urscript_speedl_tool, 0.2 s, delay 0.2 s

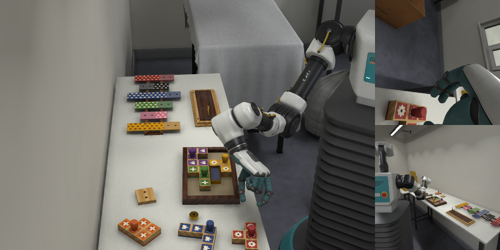R 173 926 1125, -15 88 -45, 88 -9 -47, 36, tips 15 21 124, 24 73 125, 6 72 125, -10 40 66, -22 39 59. Base. Camera 1034, 0 52 86, 100 1 0

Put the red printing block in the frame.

speedl(in_tool([-0.014, 0.012, 0.012, 0.02, -0.01, 0.01]), a=5)
rq_move(161)
set_thumb([0.000, 0.000, 0.000])
set_index([0.000, 0.000, 0.000])
set_middle([0.000, 0.000, 0.000])
set_ring([0.000, 0.000, 0.000])
set_little([0.000, 0.000, 0.000])
set_base([0.000, 0.000, 0.00])
